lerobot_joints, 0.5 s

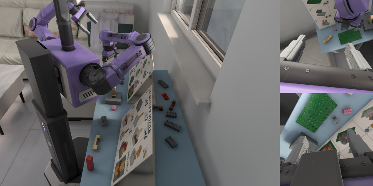R joints 116 8 80 108 -45 -96 24, 360 62 169, 14 -5 -99, 97 20 12, 94. L joints 157 88 86 141 90 104 -40, 309 207 399, 57 -38 -73, -81 -40 -43, 94. Torso joints 640. Base. Camera -323 -891 822, 57 56 -60, 73 -68 7
{"right_j1.pos": 116.5, "right_j2.pos": 7.9, "right_j3.pos": 79.8, "right_j4.pos": 107.9, "right_j5.pos": -44.7, "right_j6.pos": -96.4, "right_j7.pos": 24.4, "right_grip.pos": 100, "left_j1.pos": 157.1, "left_j2.pos": 87.6, "left_j3.pos": 85.7, "left_j4.pos": 140.9, "left_j5.pos": 90.1, "left_j6.pos": 103.9, "left_j7.pos": -40.0, "left_grip.pos": 100, "t1.pos": 640.3, "forward.pos": 0.0, "left.pos": 0.0, "turn_left.pos": 0.0}

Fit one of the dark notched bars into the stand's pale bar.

{"right_j1.pos": 127.8, "right_j2.pos": 25.4, "right_j3.pos": 73.9, "right_j4.pos": 130.0, "right_j5.pos": -36.2, "right_j6.pos": -106.0, "right_j7.pos": 28.7, "right_grip.pos": 99, "left_j1.pos": 157.1, "left_j2.pos": 87.5, "left_j3.pos": 85.7, "left_j4.pos": 140.9, "left_j5.pos": 90.1, "left_j6.pos": 103.9, "left_j7.pos": -39.9, "left_grip.pos": 100, "t1.pos": 640.4, "forward.pos": 0.1, "left.pos": 0.0, "turn_left.pos": 0.0}
